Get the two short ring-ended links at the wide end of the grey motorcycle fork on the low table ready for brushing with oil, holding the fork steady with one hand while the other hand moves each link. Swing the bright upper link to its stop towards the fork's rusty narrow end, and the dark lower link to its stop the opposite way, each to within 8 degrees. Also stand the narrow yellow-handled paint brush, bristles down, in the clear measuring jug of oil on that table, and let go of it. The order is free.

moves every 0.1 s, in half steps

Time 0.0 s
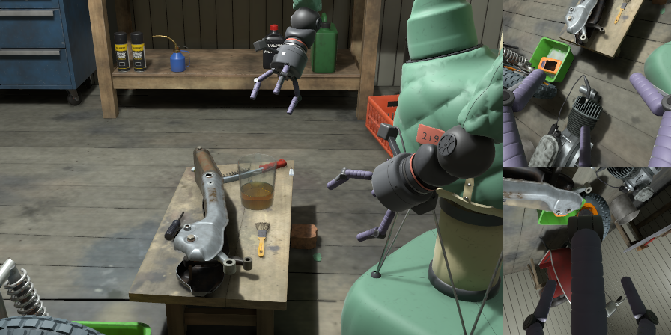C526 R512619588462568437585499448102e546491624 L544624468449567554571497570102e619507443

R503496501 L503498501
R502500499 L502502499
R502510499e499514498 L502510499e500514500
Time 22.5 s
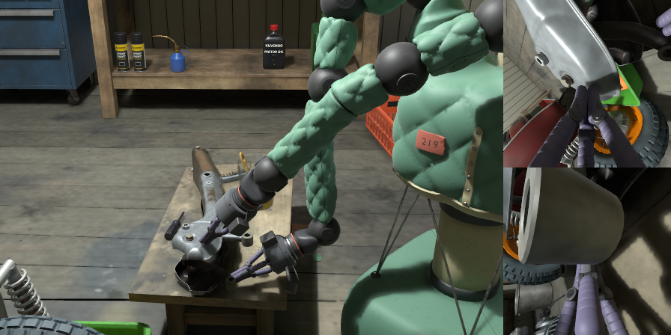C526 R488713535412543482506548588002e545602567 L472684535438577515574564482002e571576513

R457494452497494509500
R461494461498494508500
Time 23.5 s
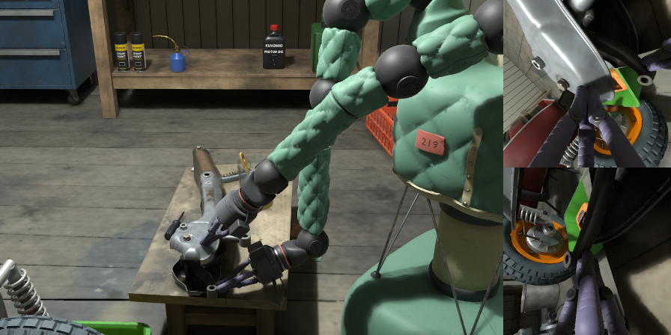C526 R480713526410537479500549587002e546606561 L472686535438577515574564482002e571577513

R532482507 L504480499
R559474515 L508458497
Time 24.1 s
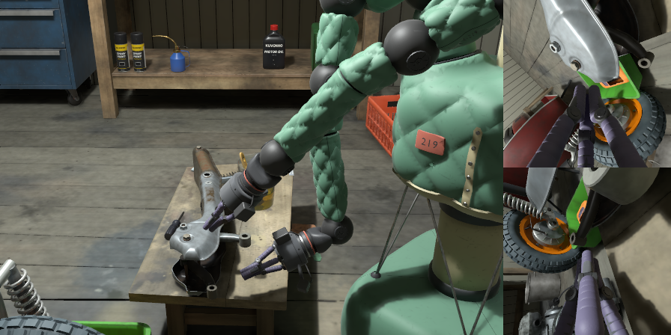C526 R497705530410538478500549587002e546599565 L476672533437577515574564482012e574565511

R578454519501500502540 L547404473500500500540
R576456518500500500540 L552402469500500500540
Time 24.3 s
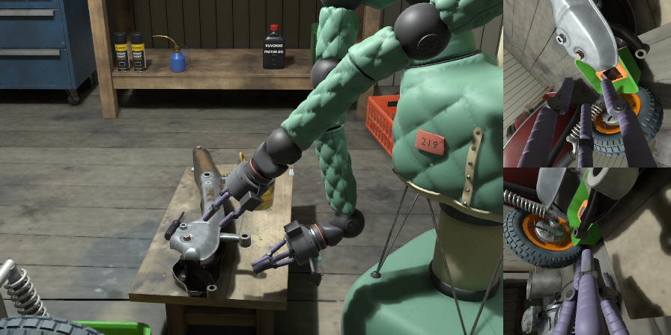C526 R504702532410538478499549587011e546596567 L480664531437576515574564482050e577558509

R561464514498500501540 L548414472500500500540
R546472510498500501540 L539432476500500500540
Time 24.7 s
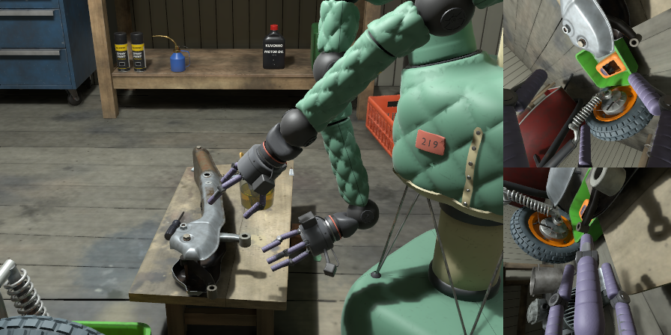C526 R511698533410537478499549587050e548593569 L485654527437576515574565482099e584546505

R506496501500500500540
R502496499500500500540
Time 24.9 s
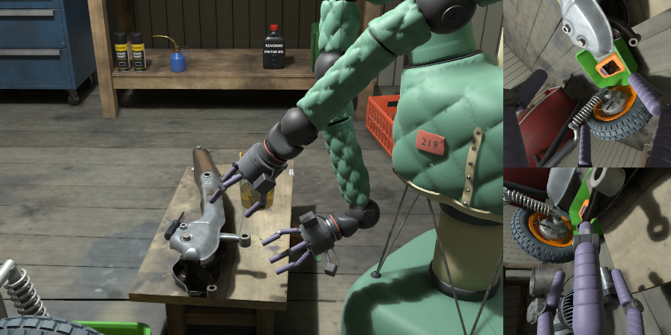C526 R511698534410537478499549587085e549592569 L486654527437577515574564482099e585545505

R502496499500500500525
hold
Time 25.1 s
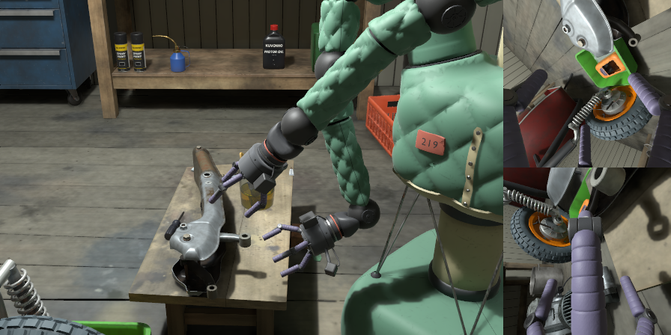C526 R511698533410537478499549587100e549592569 L486654527437577515574564482099e585545505

hold
hold
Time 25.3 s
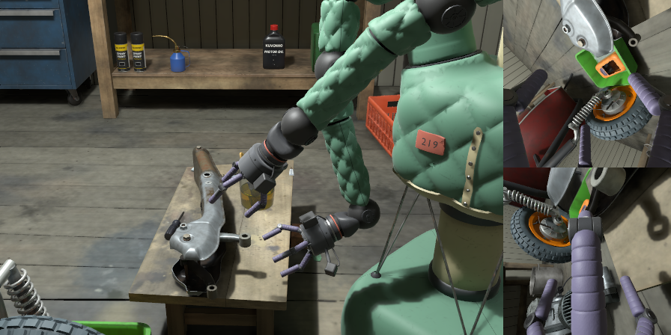C526 R511698533410537478499549587100e549592569 L486654527437577515574564482099e585545505

hold
hold
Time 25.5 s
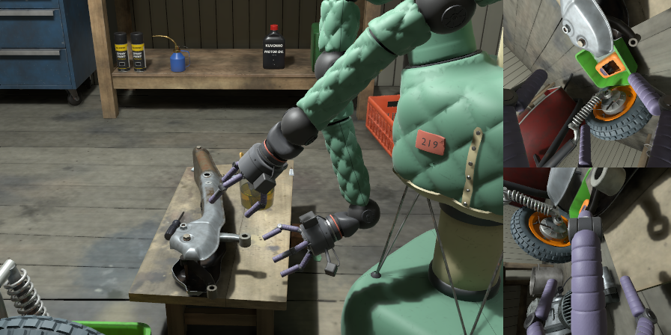C526 R511698533410537478499549587100e549592569 L486654527437577515574564482099e585545505

hold
hold
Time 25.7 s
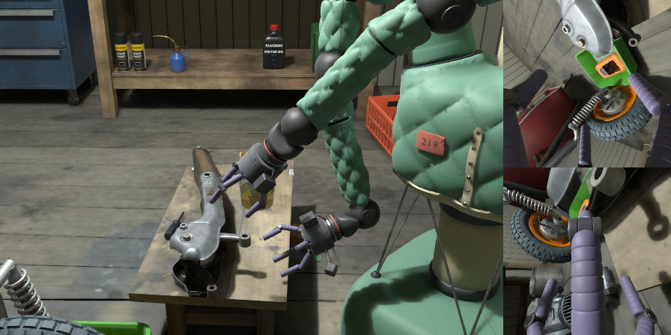C526 R511698533410537478499549587100e549592569 L486654527437577515574564482099e585545505

hold
hold
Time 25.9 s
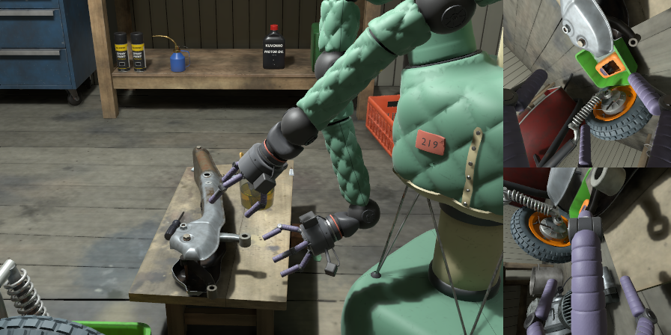C526 R511698533410537478499549587100e549592569 L486654527437577515574564482099e585545505

done
